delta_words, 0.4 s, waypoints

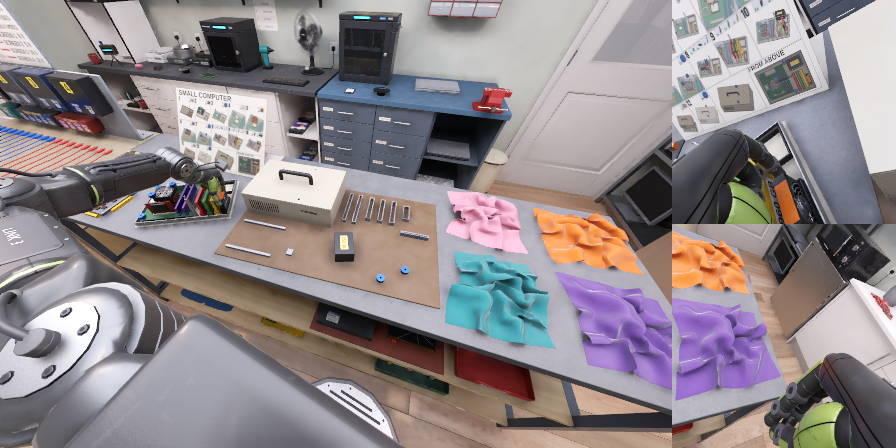R 568 352 -11, 0 100 0, 89 0 46, 0, tips 14 43 123, 24 50 125, 6 51 126, -10 41 60, -21 40 55. L -394 507 589, 2 100 0, 12 0 -99, 36, tips 15 -12 124, 14 -80 125, 6 -45 63, -11 -43 56, -22 -42 51. Base. Head 28 48. Camera 572, 0 74 67, 100 0 0

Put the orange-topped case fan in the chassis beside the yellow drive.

Rt502503499i500499500m500498499r500500500l500500499 L down 1 open 13t500509500i500491500m500501506r500501504l501503504 B500500500
